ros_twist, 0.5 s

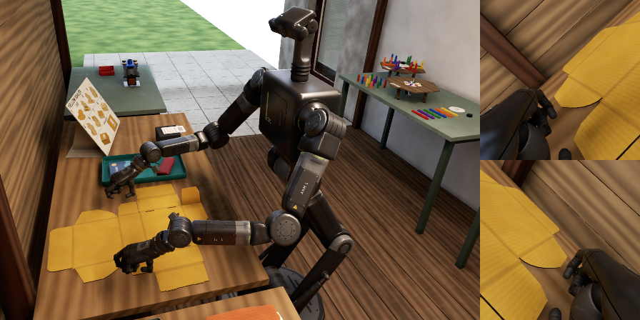R 618 -205 825, 25 7 -97, 93 25 26, 29, tips 16 16 107, 16 78 108, 6 44 75, -10 40 66, -21 39 59. L 617 202 828, 25 -7 -96, -93 24 -26, 30, tips 16 -16 107, 16 -78 108, 6 -43 74, -10 -40 66, -21 -39 60. Base. Camera 656 1136 1728, -33 -81 -48, -94 35 5

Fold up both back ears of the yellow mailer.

right_twist: {linear: {x: 0.001, y: 0.007, z: -0.049}, angular: {x: 0.00, y: 0.00, z: 0.00}}
right_gripper: {position: 0.029}
right_thumb: {thumb_x: 0.000, thumb_y: 0.000, thumb_z: 0.000}
right_index: {index_x: 0.000, index_y: 0.000, index_z: 0.000}
right_middle: {middle_x: 0.000, middle_y: 0.000, middle_z: 0.000}
right_ring: {ring_x: 0.000, ring_y: 0.000, ring_z: 0.000}
right_little: {little_x: 0.000, little_y: 0.000, little_z: 0.000}
left_twist: {linear: {x: 0.004, y: -0.005, z: -0.049}, angular: {x: 0.00, y: 0.00, z: -0.02}}
left_gripper: {position: 0.029}
left_thumb: {thumb_x: 0.000, thumb_y: 0.000, thumb_z: 0.000}
left_index: {index_x: 0.000, index_y: 0.000, index_z: 0.000}
left_middle: {middle_x: 0.000, middle_y: 0.000, middle_z: 0.000}
left_ring: {ring_x: 0.000, ring_y: 0.000, ring_z: 0.000}
left_little: {little_x: 0.000, little_y: 0.000, little_z: 0.000}
cmd_vel: {linear: {x: 0.000, y: 0.000}, angular: {z: 0.000}}
